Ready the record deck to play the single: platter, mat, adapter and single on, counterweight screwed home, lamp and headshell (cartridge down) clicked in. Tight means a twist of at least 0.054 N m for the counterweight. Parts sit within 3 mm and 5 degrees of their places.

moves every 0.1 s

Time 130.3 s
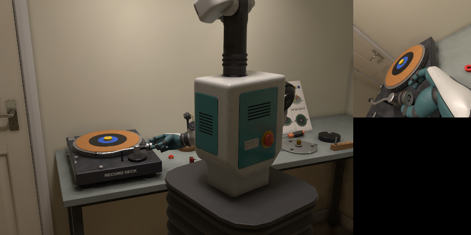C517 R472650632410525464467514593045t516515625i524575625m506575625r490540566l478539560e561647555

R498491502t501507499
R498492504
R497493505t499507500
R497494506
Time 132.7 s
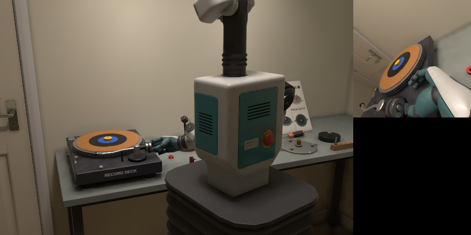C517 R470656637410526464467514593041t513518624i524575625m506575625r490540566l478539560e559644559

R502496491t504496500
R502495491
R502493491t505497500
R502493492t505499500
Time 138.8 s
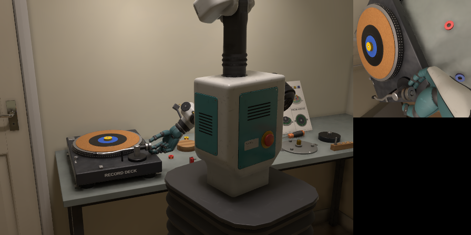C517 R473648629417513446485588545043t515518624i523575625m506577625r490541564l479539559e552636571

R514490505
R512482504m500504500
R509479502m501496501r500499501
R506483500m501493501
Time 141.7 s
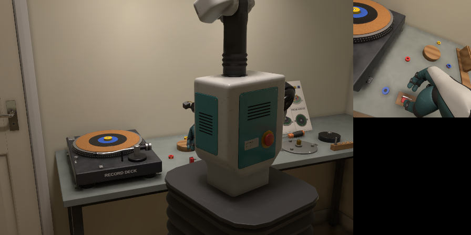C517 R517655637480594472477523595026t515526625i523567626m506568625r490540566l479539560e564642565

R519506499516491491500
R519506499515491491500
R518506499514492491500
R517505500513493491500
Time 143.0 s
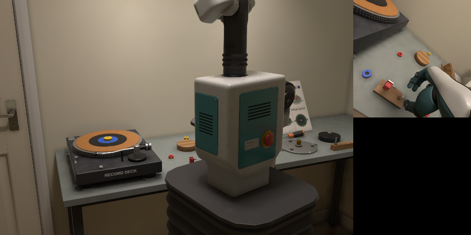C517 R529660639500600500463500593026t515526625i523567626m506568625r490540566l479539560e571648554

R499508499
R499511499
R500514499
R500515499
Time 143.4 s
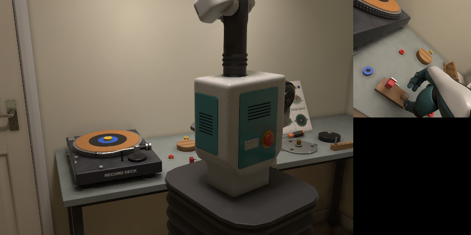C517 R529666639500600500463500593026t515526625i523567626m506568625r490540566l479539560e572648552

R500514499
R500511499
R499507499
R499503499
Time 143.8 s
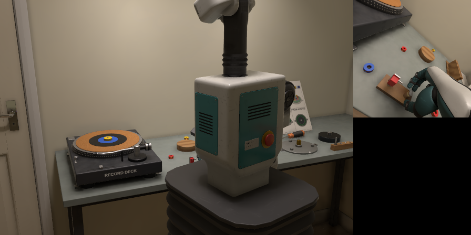C517 R529670639500600500463500593026t515526625i523567626m506568625r490540566l479539560e573649550

R499501499
hold
hold
Rt500506500i500494500m500495500
hold
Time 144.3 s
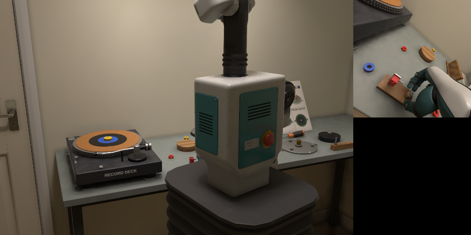C517 R529671639500600500463500593025t515527625i523567626m506567626r490540566l479539560e572649550

Rt500506500i500494500m500495500
Rt500505500i500494500m500494500
Rt500505500i500494500m500495500
Rt500505500i500494500m500494500
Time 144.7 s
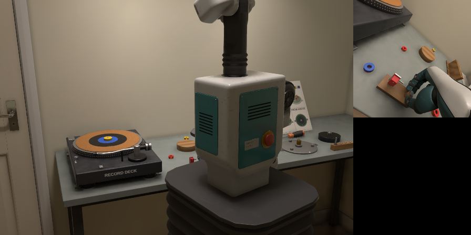C517 R529671639500600500463500593010t515534625i524558626m506559626r490540566l479539560e572649550

Rt500505500i500493500m500494500
Rt500501500i500498500m500494500
Rt500503499i500497499m500499499
Rt500508497i499496498m500498498r500500498l500500499
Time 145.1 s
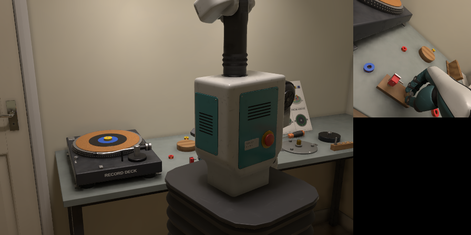C517 R529671639500600500463500593005t515535625i524555626m506555626r490540566l479539560e572649550

Rt501510497r500500497l501500497
Rt501507498
Rr500500497
Rr500500497l500500498
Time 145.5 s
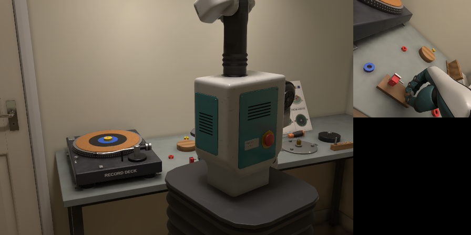C517 R529671639500600500463500593004t515536624i524555626m506556626r490540563l479539557e572649550

hold
Rm500497498r500501498l500501498
R500497499
R500495499r499501498l500501499
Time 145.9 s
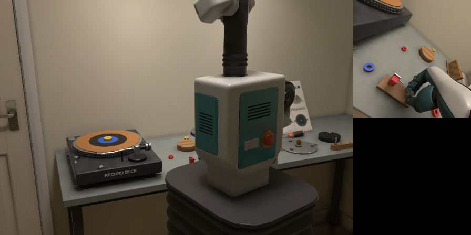C517 R529670639500600500463500593004t515536624i524555626m507556625r491541560l479540555e573649550

R500492499t501507498l500501499
R499488500i499496498r499501498l500501499
R499481500
R498474500500499500500r500501499l500500499
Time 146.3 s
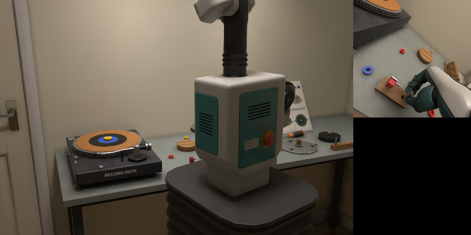C517 R529665639500600500463500593004t515537624i524555625m507556625r490542559l478541554e572648551

R495466501500498500500
R492459502500496500500m499496499
R488455503500495500500t501508498i499495499
R484452504500493500500r500500499
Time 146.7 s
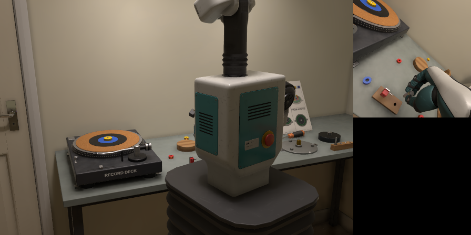C517 R525648640500600500457500590003t515537624i524555626m506556625r490542558l478541553e567645559

R480453506500491500500l501500499
R478456507500490500500
R478464507500491500500
R480472505500491500500
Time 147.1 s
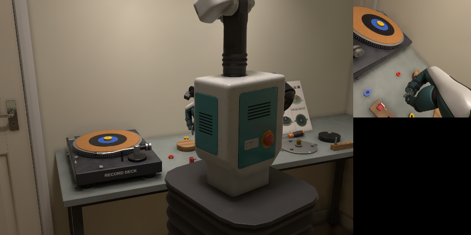C517 R516632644500600500445500584003t515537625i524555626m506556625r490542558l479541552e556638570

R486482504500493500500
R490490502501496500500
R495495500501498500500
R498497499
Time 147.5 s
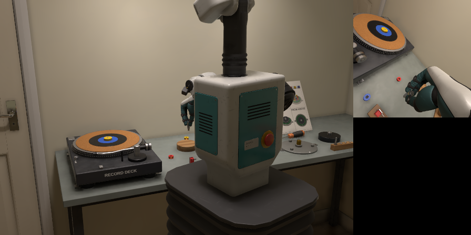C517 R513628645500600500441500580003t515537625i524555626m506556625r490542557l479541552e551634574

hold
hold
B501500503
B503499513
B506497528
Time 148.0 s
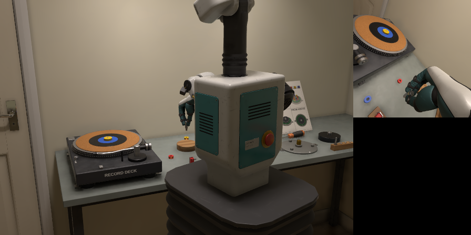C517 R509628645500600501438499579003t515537625i524555626m506556625r490542557l479541552e550634574

B510495541
B513494552
B516493562
B517492569
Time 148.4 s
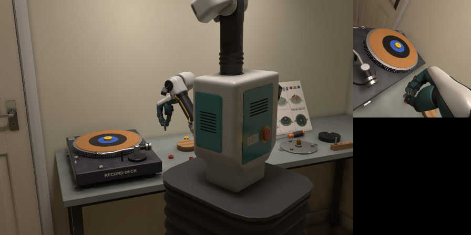C517 R483629645500600500426500567003t515537625i524555626m506556625r490542557l479541552e537634581

B518492572
B518493572
B517493570
B515493563
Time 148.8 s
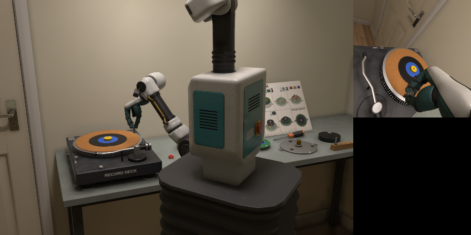C517 R451629638500600500413500550003t515537625i524555626m506556625r490542557l479541552e516634587

B514494555
Rt502508498i498494498 B511496544
B507497530
B504498516
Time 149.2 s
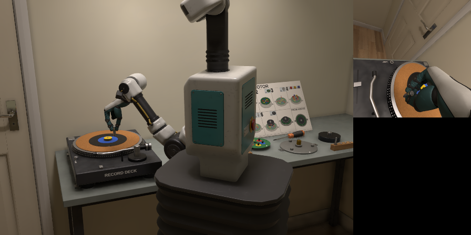C517 R433629631500600500408500539003t515537625i524555626m506555625r490542557l479541552e503634588

hold
hold
hold
hold
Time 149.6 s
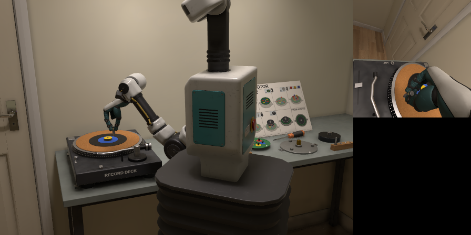C517 R434629630500600500408500539003t515537625i524555626m506555625r490542557l479541552e502634588

hold
R495496498500498500500
R489493496500495500500
R478493494500490500500
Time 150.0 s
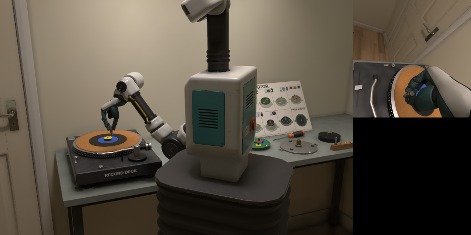C517 R430627630500600500406500534003t515537625i524555626m506555625r490542557l479541552e500633589

R468496493501486500500
R461505492501483501500
R457514491500481501500
R456523491500480501500
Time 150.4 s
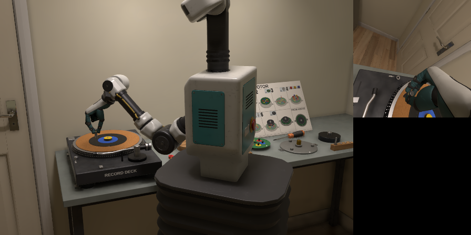C517 R413631627500600500400500510003t515537625i524555626m506555625r490542557l479541552e492627588

R456527491500480501500
R459529492501481501500
R464527493501484501500
R474521494500488502500
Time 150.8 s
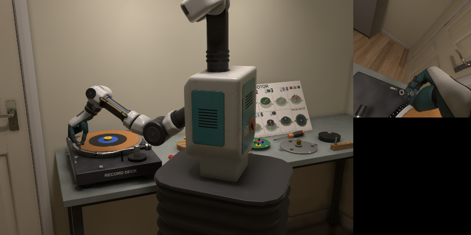C517 R396644625500600500401500484003t515537625i524555626m506555625r490542557l479541552e483618588

R484512496500493502500
R494504498501497501500
R499500498
hold
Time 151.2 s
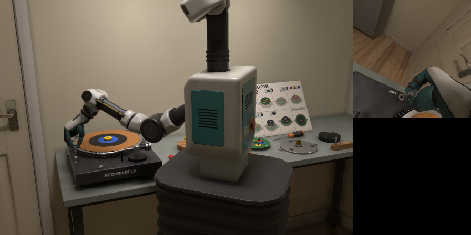C517 R394646624499600501402499479003t515537625i524555626m506555625r490542557l479541552e481615588

hold
R500499499
R500501499
R500503499499500500500
R501504499499500499500t501508497m500498499
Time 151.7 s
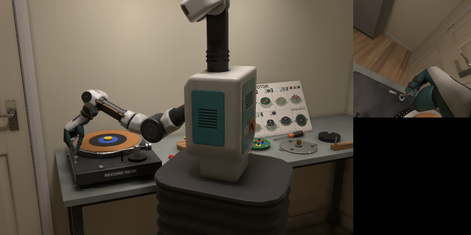C517 R393647624499600500402499480003t515537625i524555626m506555625r490542557l479541552e481615588

R501504499
R500504498
R500504498
R501504498
